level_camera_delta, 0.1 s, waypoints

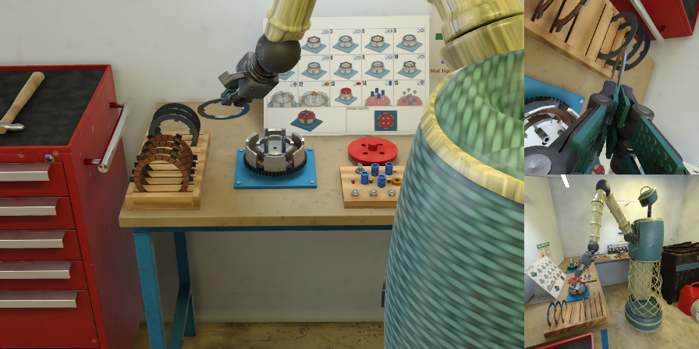R -79 693 1435, -42 70 57, -6 -65 76, 2. Base. Camera 895, -1 53 85, 100 3 0

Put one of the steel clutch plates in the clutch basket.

R536519486527504498498 B500500500
